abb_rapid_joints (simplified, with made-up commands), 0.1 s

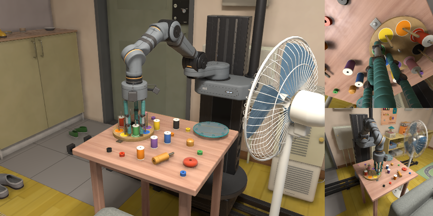R joints 27 -20 47 71 -21 74 -26, 654 -127 44, 0 0 -100, -3 -100 0, 41. Torso joints 627. Base. Camera 1534 492 550, -81 -46 -36, -49 87 0
MoveAbsJ [27.0,-20.0,46.8,70.5,-20.6,73.7,-25.8], v10, fine, tool0;
g_MoveTo 40.5;
Set_torso [627.2];
Set_base [0.0,0.0,0.0];

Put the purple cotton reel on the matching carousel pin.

MoveAbsJ [26.8,-19.8,46.3,70.2,-21.0,74.8,-26.2], v20, fine, tool0;
g_MoveTo 40.6;
